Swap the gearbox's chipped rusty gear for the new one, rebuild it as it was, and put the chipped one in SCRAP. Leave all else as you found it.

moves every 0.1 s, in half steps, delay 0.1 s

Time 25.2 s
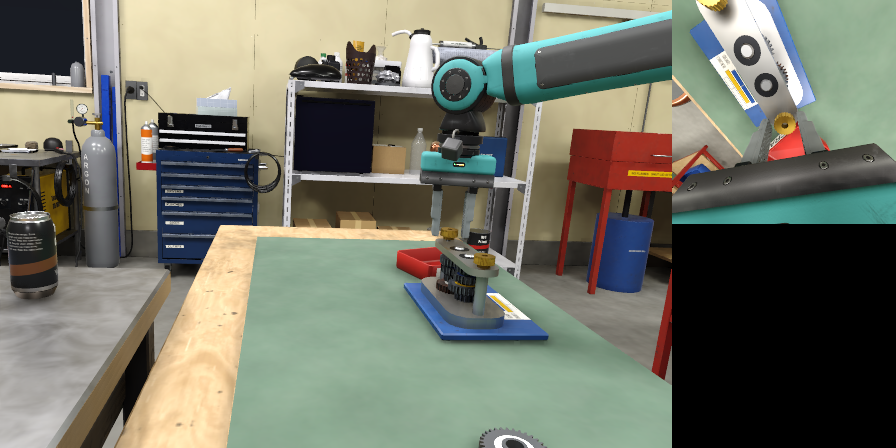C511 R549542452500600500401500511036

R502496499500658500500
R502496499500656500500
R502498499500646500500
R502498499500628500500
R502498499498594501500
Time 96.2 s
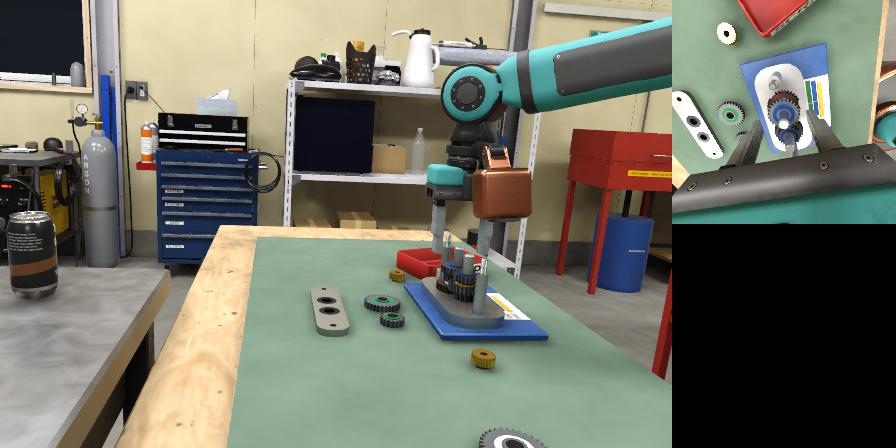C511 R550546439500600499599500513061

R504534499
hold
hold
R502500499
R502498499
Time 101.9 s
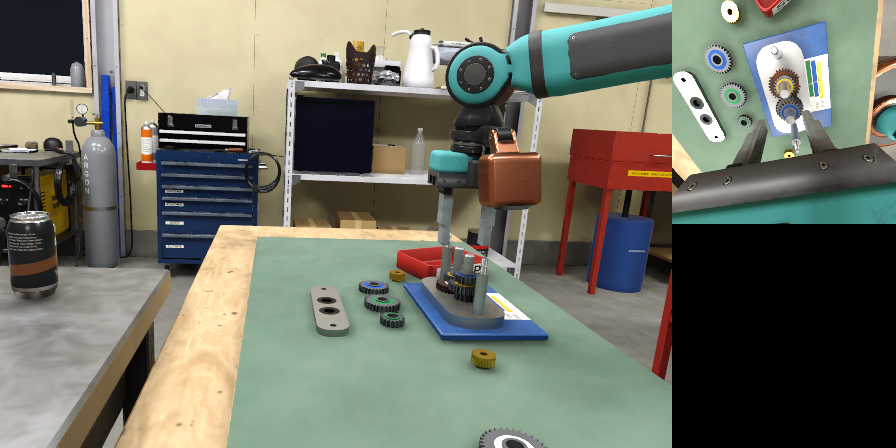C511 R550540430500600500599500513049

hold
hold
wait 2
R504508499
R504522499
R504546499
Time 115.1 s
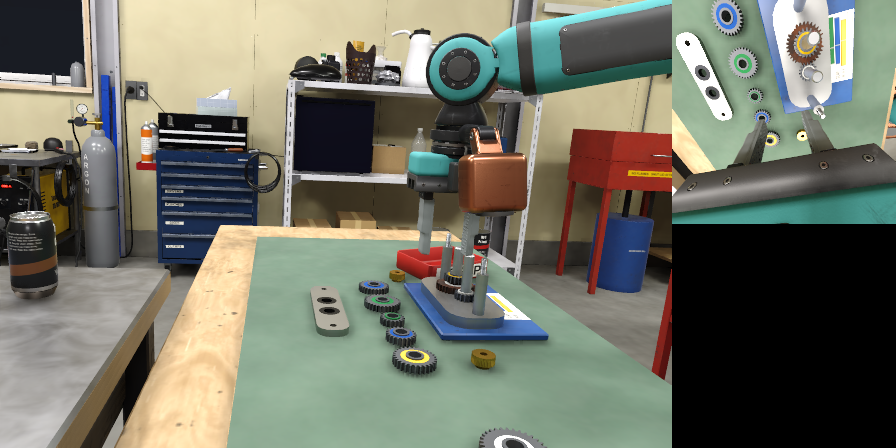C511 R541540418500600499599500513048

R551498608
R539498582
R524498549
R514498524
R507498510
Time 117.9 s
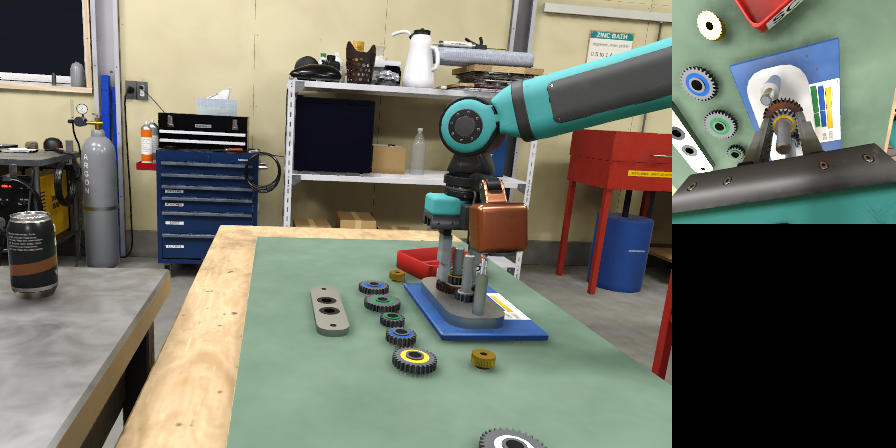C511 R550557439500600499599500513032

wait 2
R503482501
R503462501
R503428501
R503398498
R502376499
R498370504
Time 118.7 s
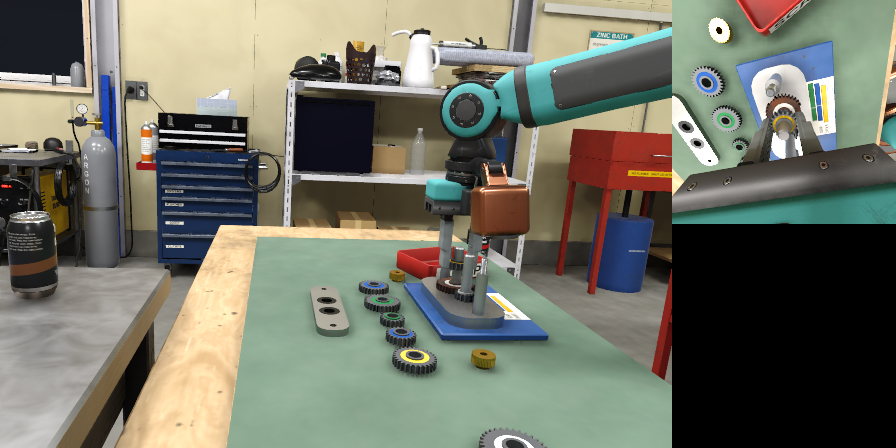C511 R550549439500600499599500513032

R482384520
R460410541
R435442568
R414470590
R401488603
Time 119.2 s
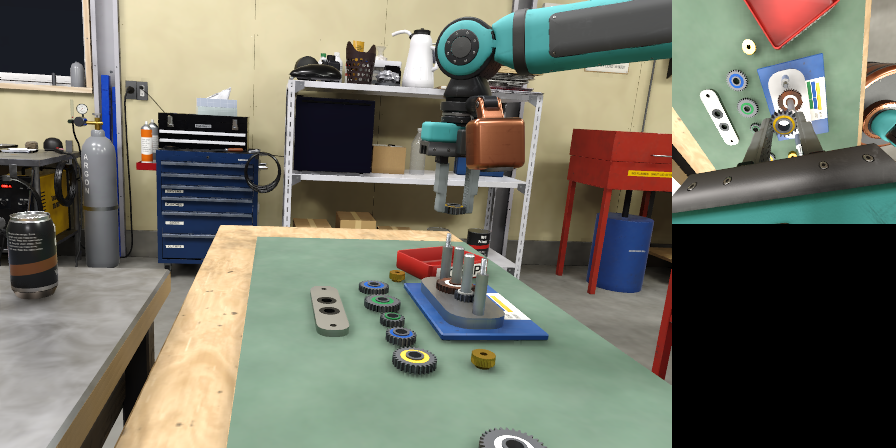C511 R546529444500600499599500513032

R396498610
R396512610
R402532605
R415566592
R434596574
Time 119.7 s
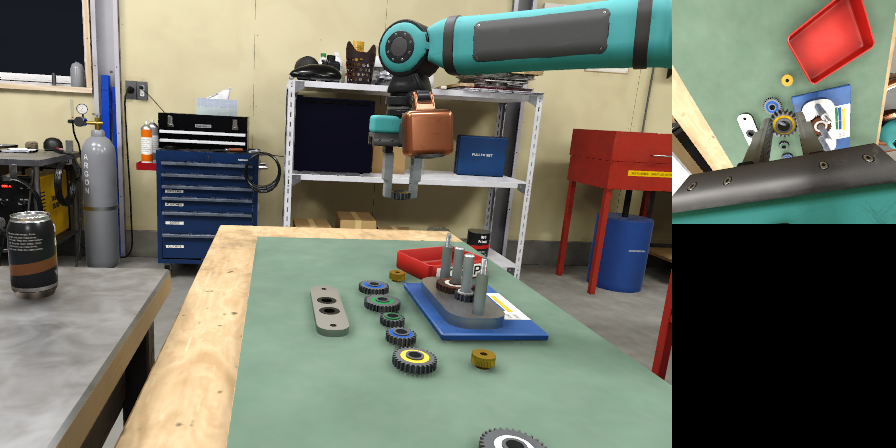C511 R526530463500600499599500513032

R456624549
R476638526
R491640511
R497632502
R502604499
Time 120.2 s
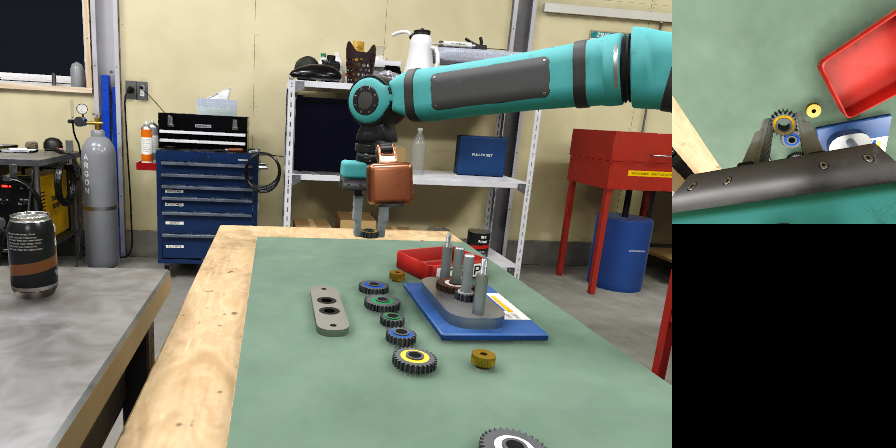C511 R517552473500600499599500513032

R502574499
R503542498
R502522499500500500514
hold
hold
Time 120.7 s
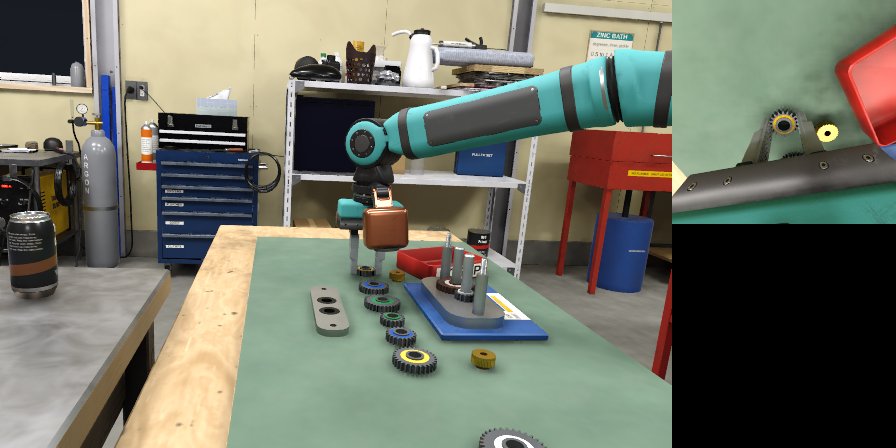C511 R517567473500600499599500513045

hold
hold
hold
R504478499
R504456499
R505416497
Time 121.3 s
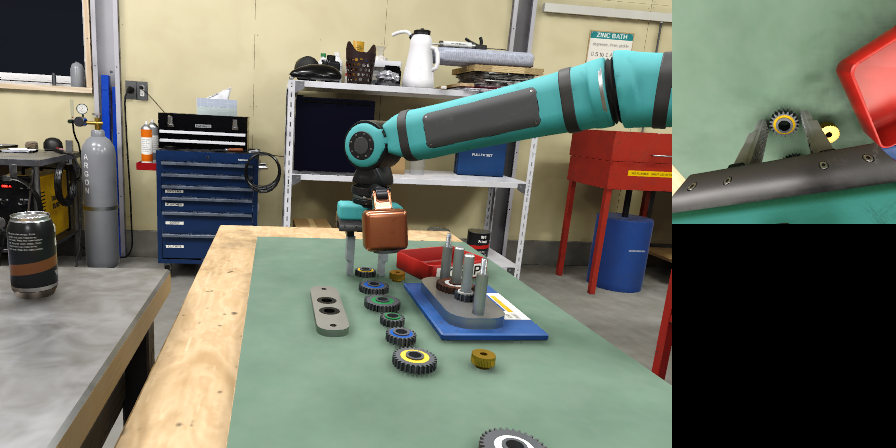C511 R517567473500600499599500513046

R509384492500500500504
R525364476
R546364457500500500504
R571388430
R591418409500500500506
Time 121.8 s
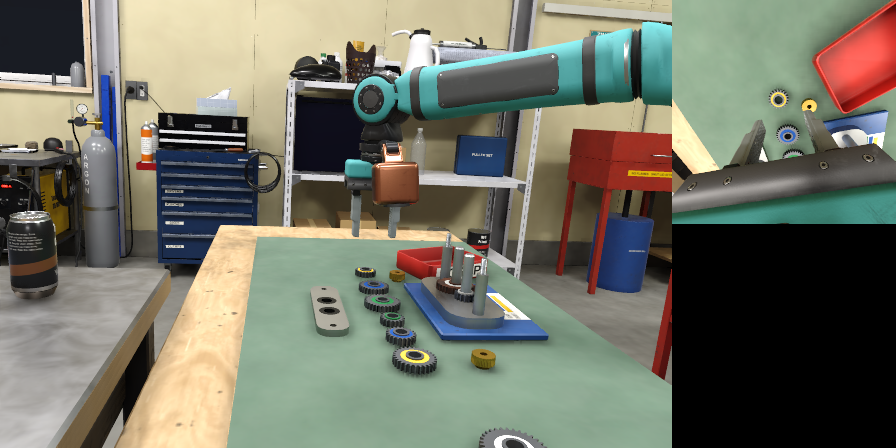C511 R520546470500600499599500513055

R604452393
R614474386500500500505
R614490384
R612500388
R593506405
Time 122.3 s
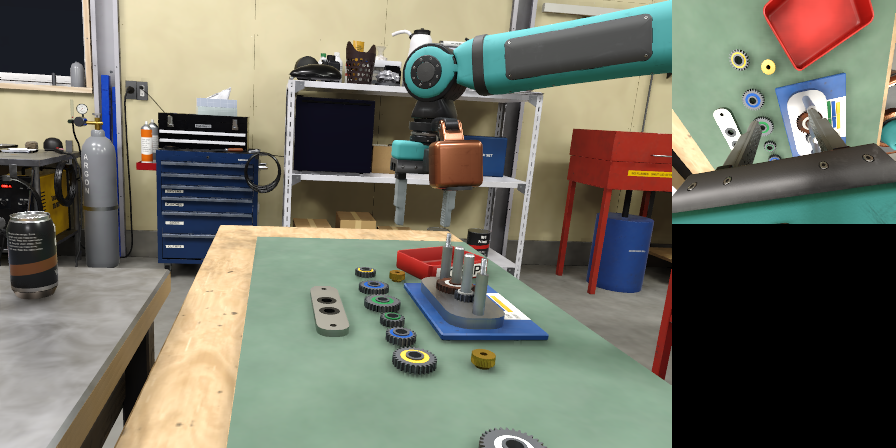C511 R539538450500600500599500513066

R571510430
R542510459
R521506478500500500503
hold
hold
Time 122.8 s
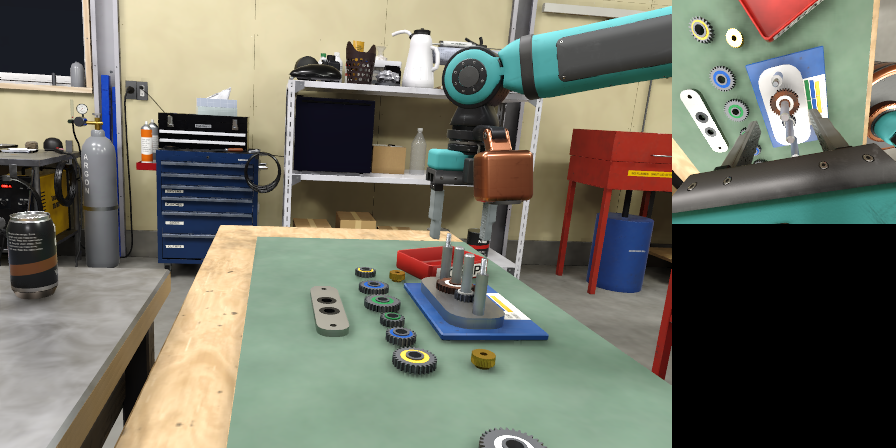C511 R550540439500600500599500513069

hold
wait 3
R503516501
R503538501
R503576501
R504602499
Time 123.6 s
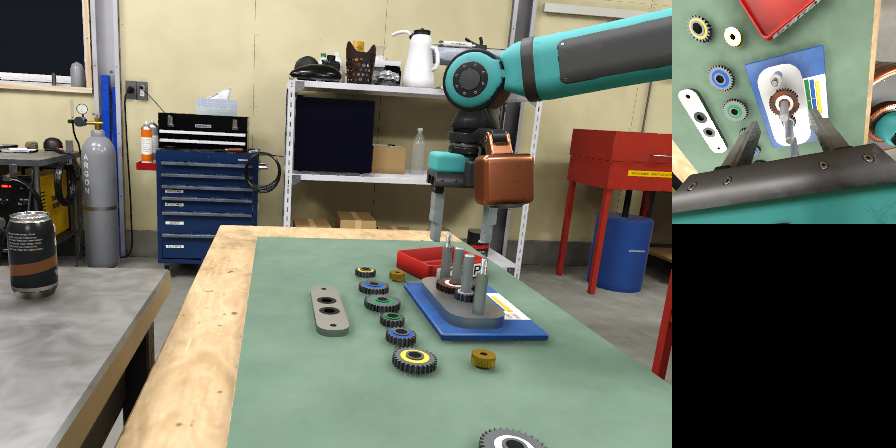C511 R550542439500600500599500513069

R503600498
R503582498
R503550498
R503526501
R503510501
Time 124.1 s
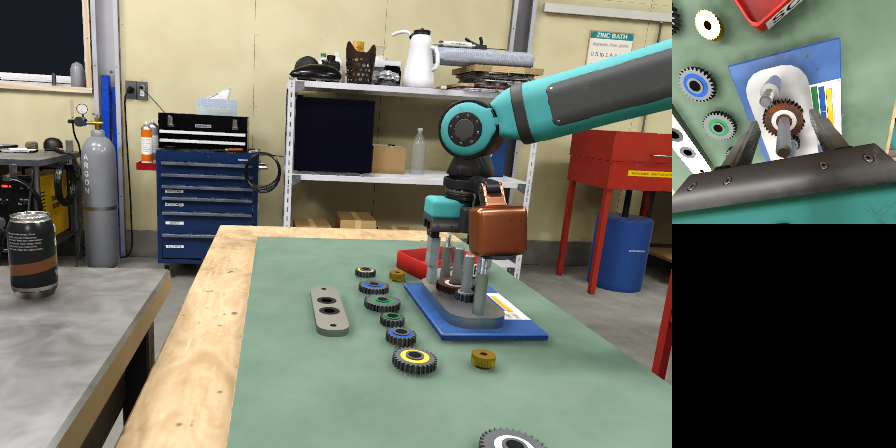C511 R550558439500600500599500513069

hold
hold
R502498499500500500460
R502498499500500500460
R502498499500500500460
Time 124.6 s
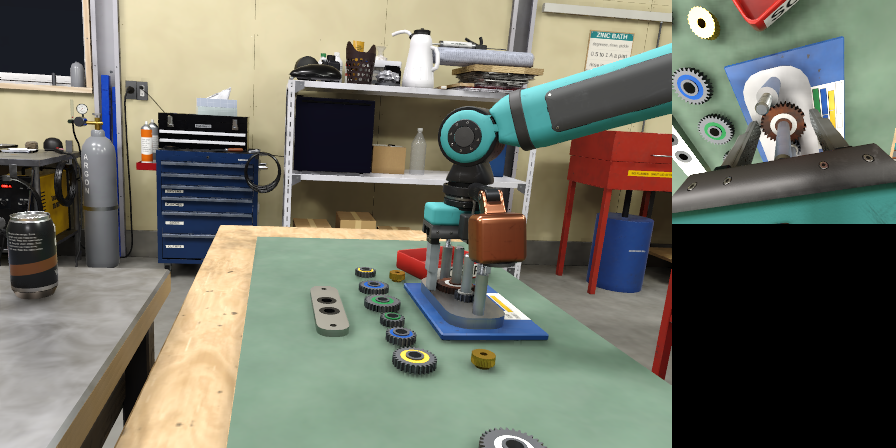C511 R550560439500600500599500513065

R502496499500500500490
R502496499500500500490
R502496499500500500490
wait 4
R504482499
R504462499
R503428501
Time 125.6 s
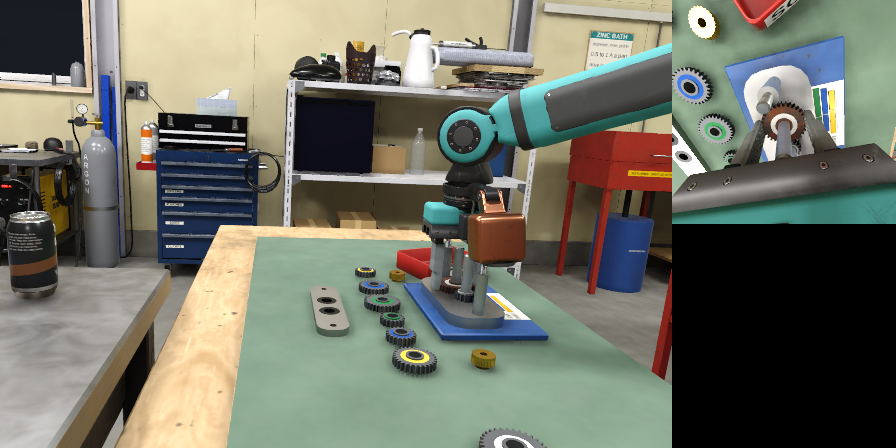C511 R550560439500600500599500513053

R502400499
R502380499500502500500
R502372503500506500500
R505388521500526500500
R506412544500550500500
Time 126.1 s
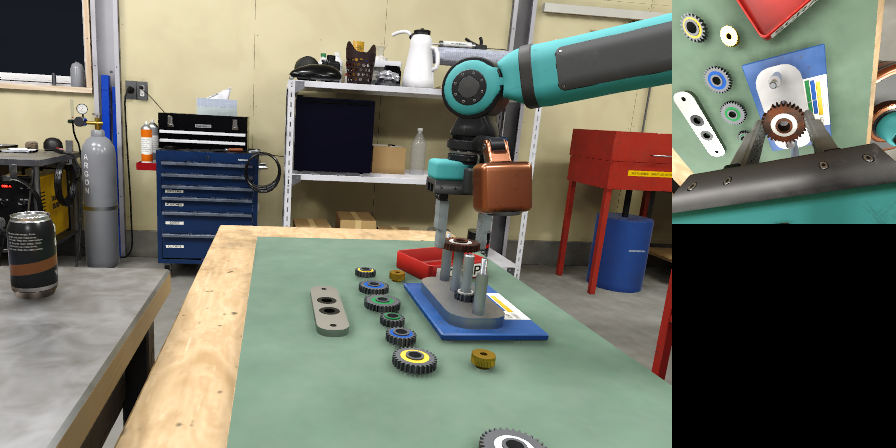C511 R550541439500600500599500511053

R507446575500584500500
R509470598500608500500
R511486613500626500500
R512492620501634502500
R513498622501638502500
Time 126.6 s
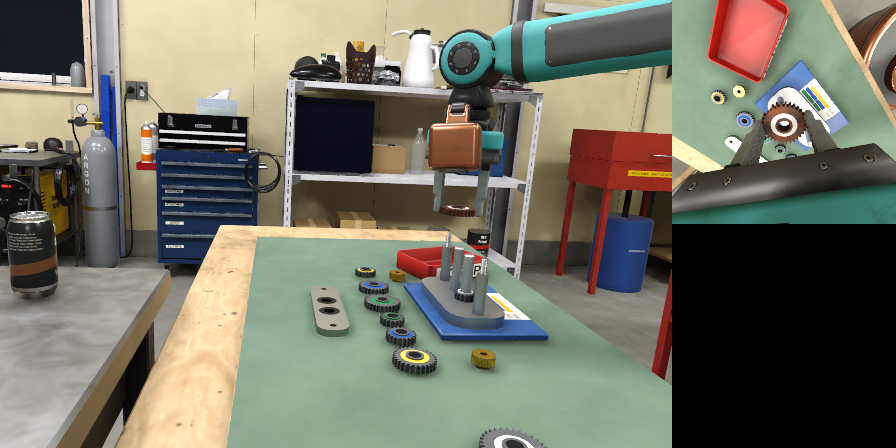C511 R551533454500600499589499455053

R513504622501640502500
R513518622501638502500
R510538619500634500500
R510568604500616500500
R509590581502592499500
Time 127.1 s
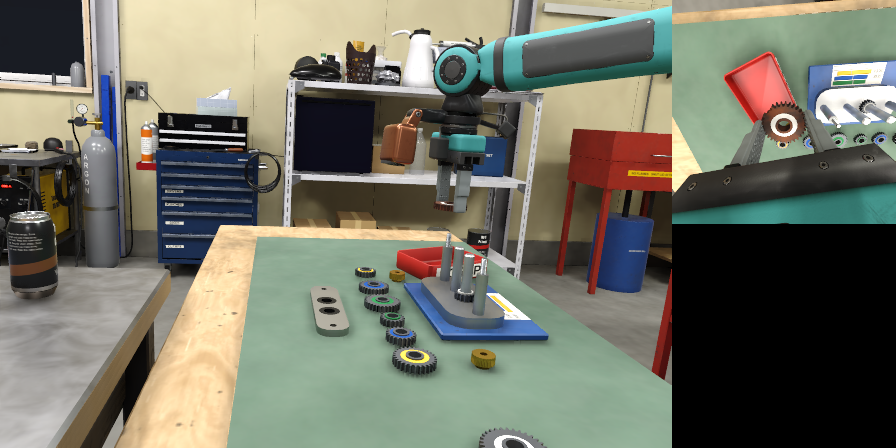C511 R553536477500600499521499402053

R506592552503560501500
R506576527
R504548509501514502500
hold
R503506501500502500500
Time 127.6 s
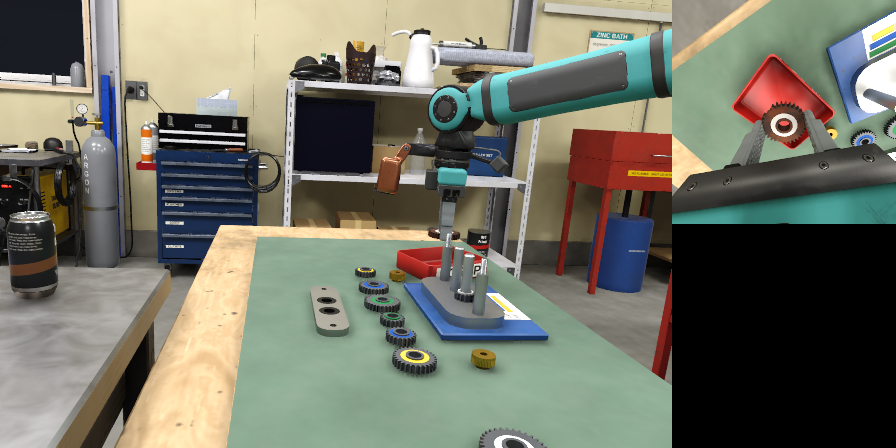C511 R554551486500600500487500401053

hold
hold
R502496499
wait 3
R501496497
hold
hold
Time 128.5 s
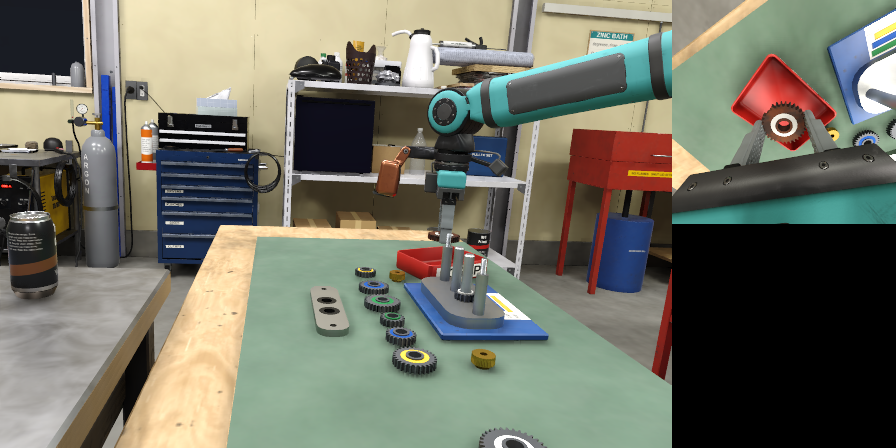C511 R554551486500600500486500401053

R503510498
R503528498
R503554498
R503572498
R503572498
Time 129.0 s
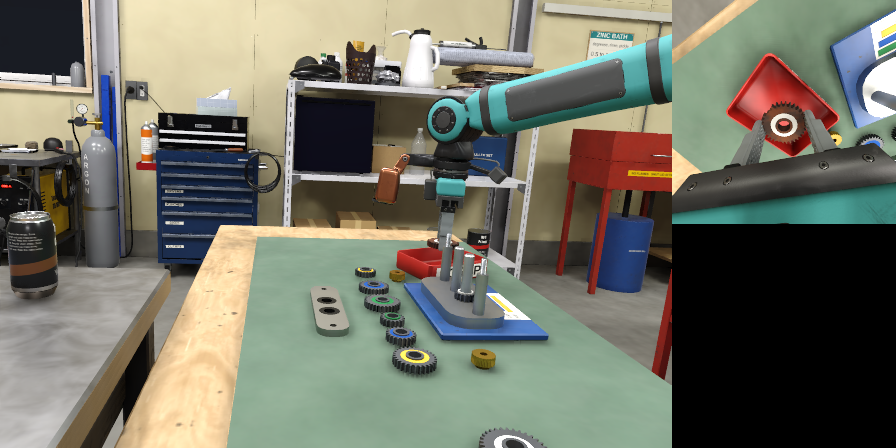C511 R554556486500600500486500401053

R503558501
R503536501
R503518501500500500510
hold
hold
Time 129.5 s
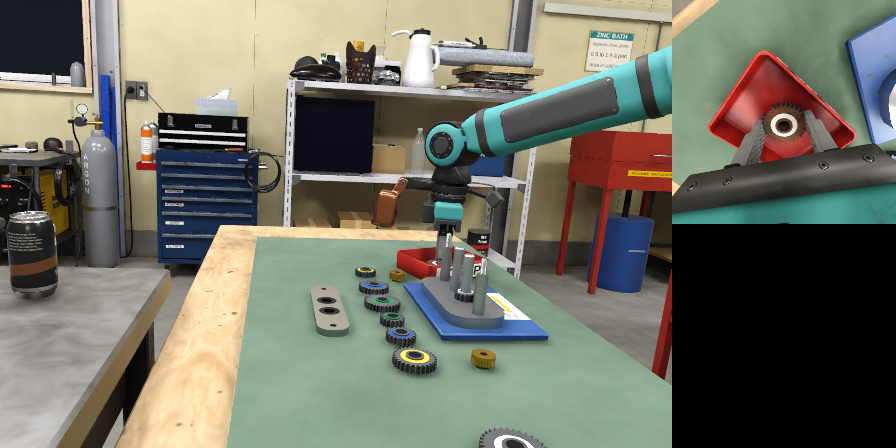C511 R554566486500600500486500401062

R502500499
hold
hold
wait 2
R502480499
R502458499
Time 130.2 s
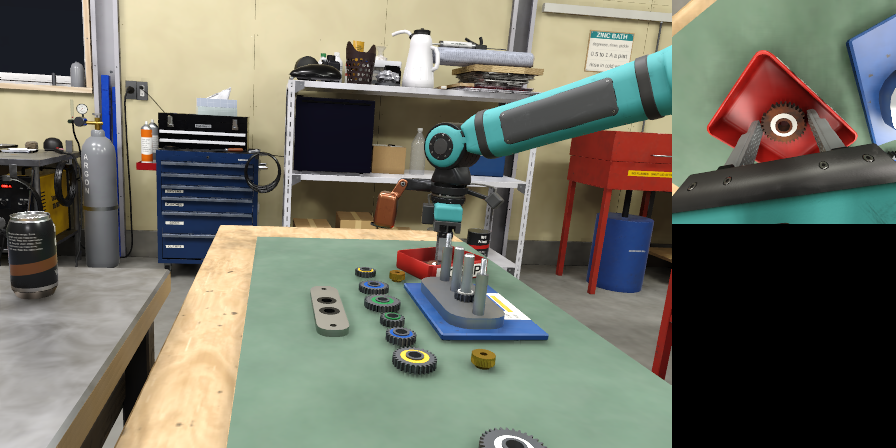C511 R554566486500600500486500401063

R502418499
R502384496500498500500
R503364479500492500500
R501360456500484500500
R497384417500470500500
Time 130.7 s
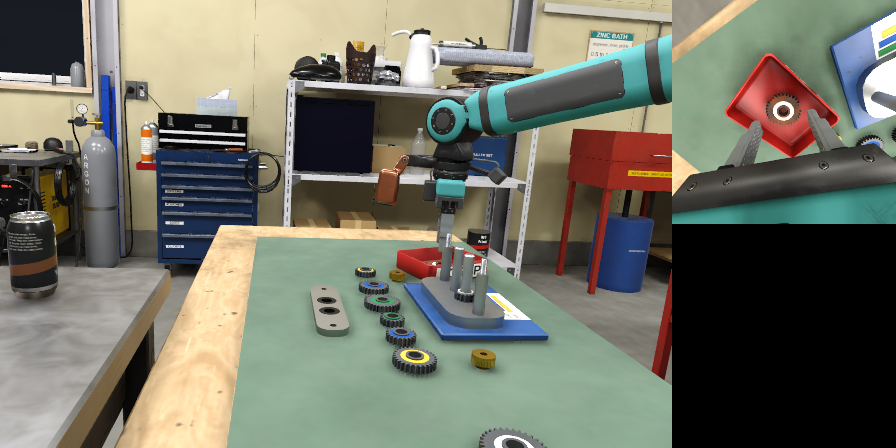C511 R554555485500600500487500401063

R493418384500458500500
R491452359500446500500
R491476344500442500503
R493490340498440501500
R492496339498440501500
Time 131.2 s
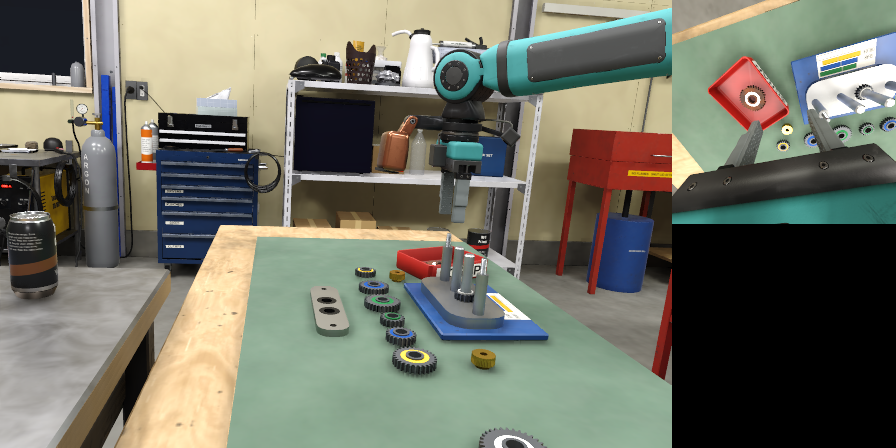C511 R552537465500600501513501401066

R492498339498438501500
R491498337498438501500
R493498336500438500500
R493496336500438500500
R493498336500438500500
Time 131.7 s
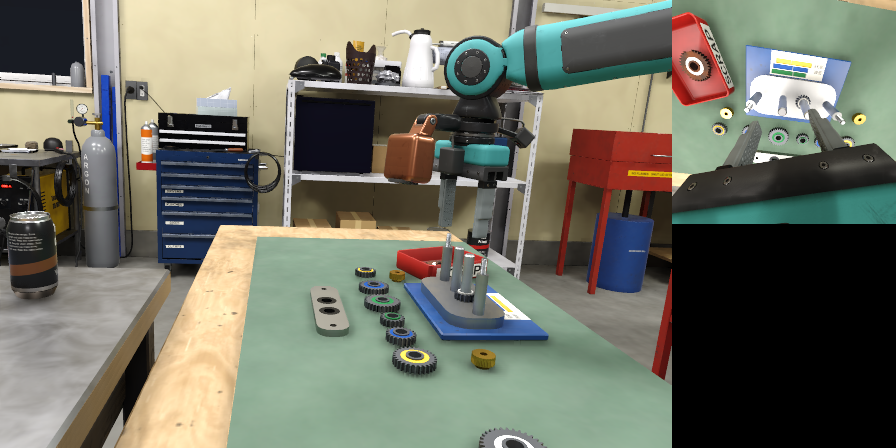C511 R550537435500600501551501414066

R493498336497440499500
R490498335497440499500
R490498335497440499500
R490498335498438501500
R491498337498438501500
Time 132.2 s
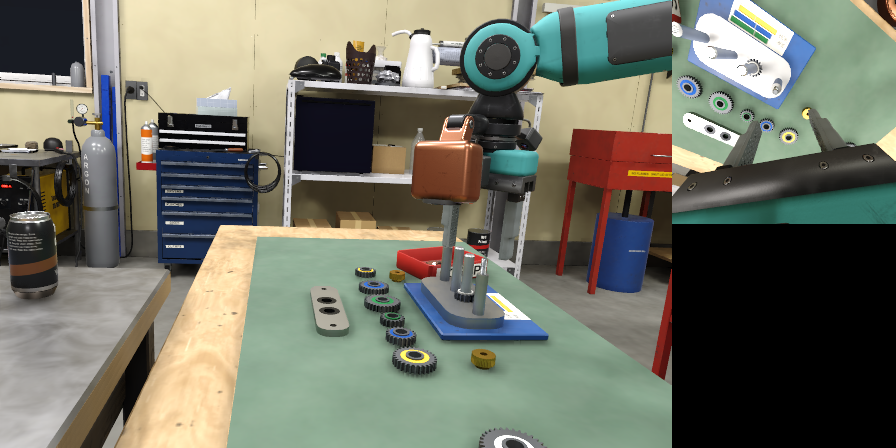C511 R548537408500600501578500437066

R493498336498438501500
R493498336498438501503
R490498335497438499500
R490502335499440498500
R490518343499442498500
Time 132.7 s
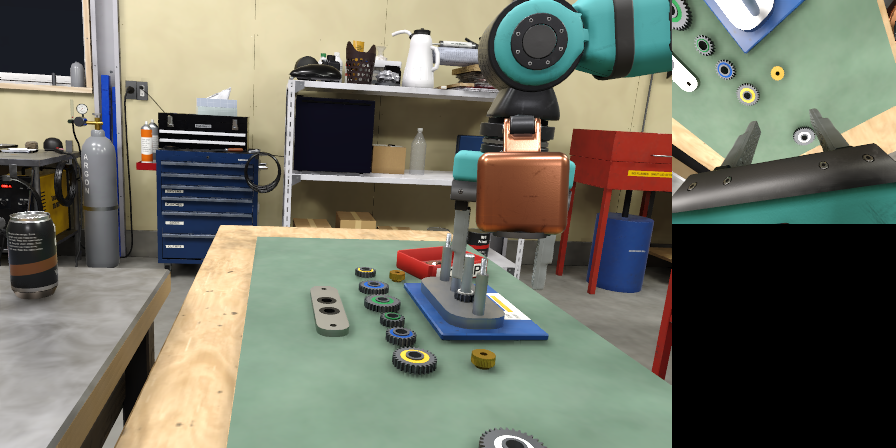C511 R545537375500600500597500477069

R492542353500446500500
R493578384498456501500
R495606418498470501500
R499606455
R500588478
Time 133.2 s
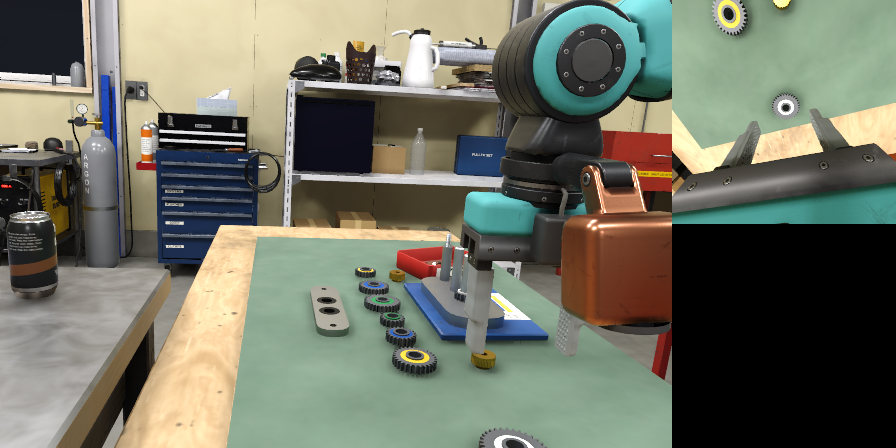C511 R543546349500600501600500509069

R502554492
hold
hold
hold
R503500501
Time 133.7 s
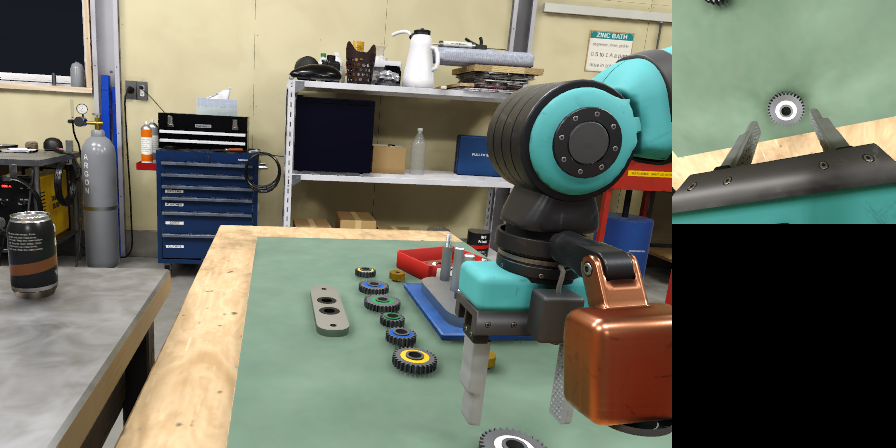C511 R543557347500600500599500512069

hold
hold
R502498499500498500500
R504506499
R506524501
R508542502500500500500
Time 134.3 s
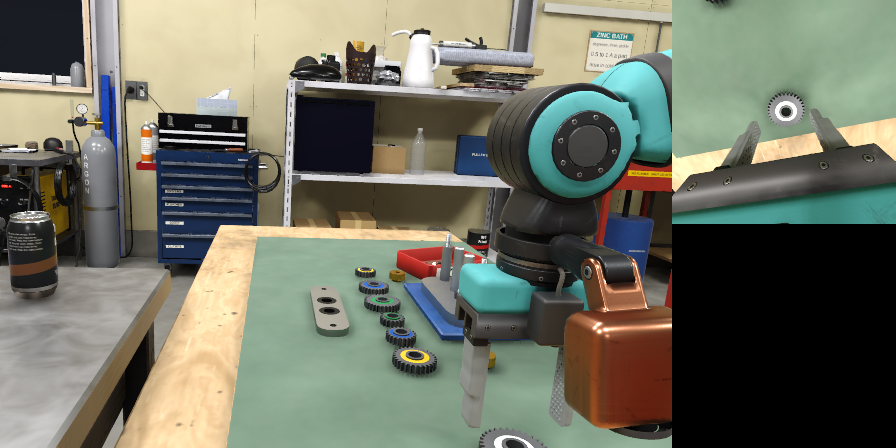C511 R543558347500600500599500513069

R507552503
R506548501
hold
R503516501
R503504501
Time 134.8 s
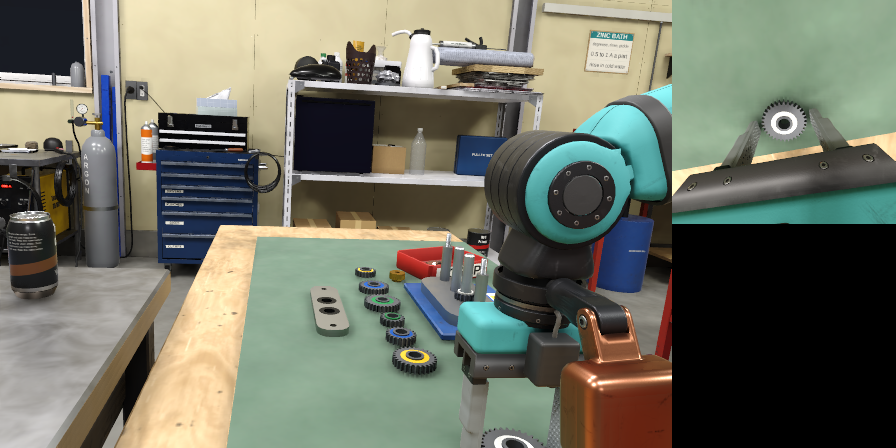C511 R544567347500600500599500513069

hold
hold
R502498499500500500460
R502498499500500500460
R502496499500500500460
R502496499500500500460
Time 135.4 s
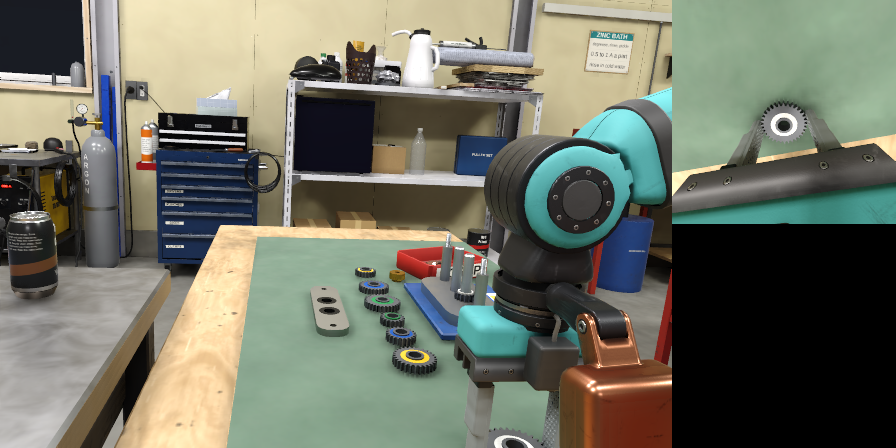C511 R544567347500600500599500513054

R502496499500500500490
R503496501500500500490
R503496501500500500490
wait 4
R502480499
R502460499
R502426499
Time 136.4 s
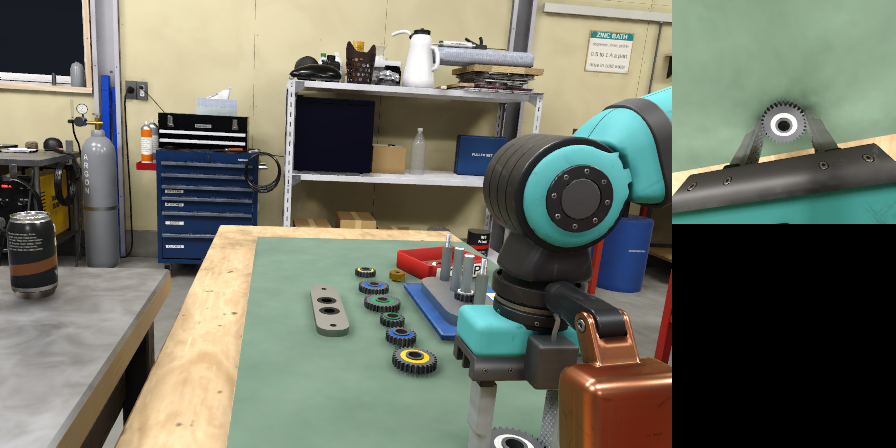C511 R544566347501600500599499513054

R503396501
R504376509
R503370522
R505376550
R507390578
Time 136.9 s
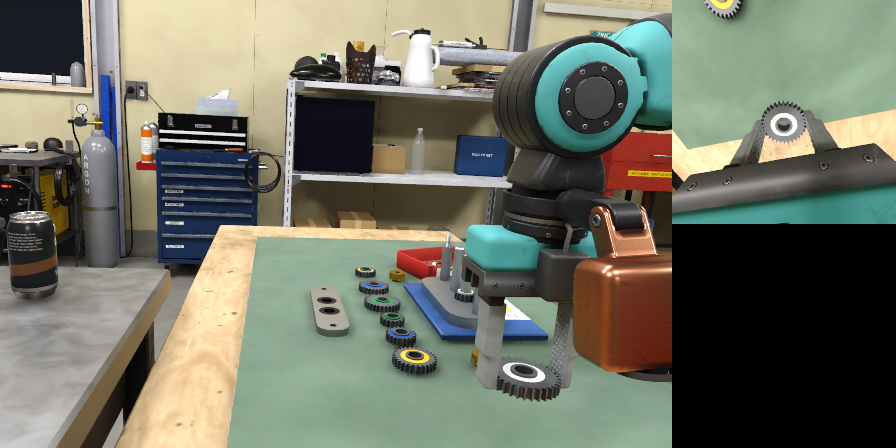C511 R544550348500600500599500513054

R509418610
R511446633
R512470649
R512484656
R513492658
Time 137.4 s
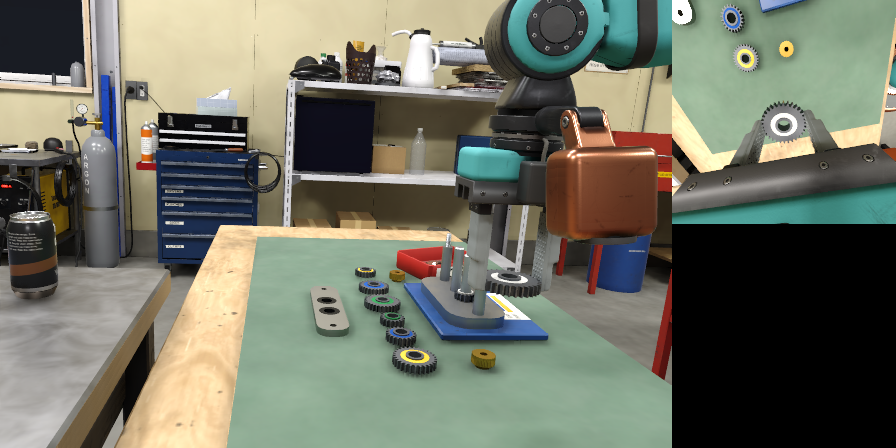C511 R545535370500600499599500513054

R512496661
R512498661
R512498661
R512500661
R512498661
